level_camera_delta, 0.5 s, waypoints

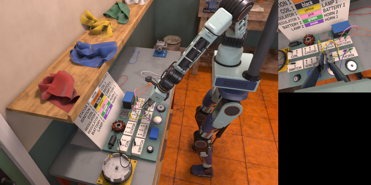R 3 794 782, -48 86 14, 26 -1 97, 8. Base. Camera 1721, -2 66 75, 100 3 0

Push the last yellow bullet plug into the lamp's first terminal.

R499535500500500501492
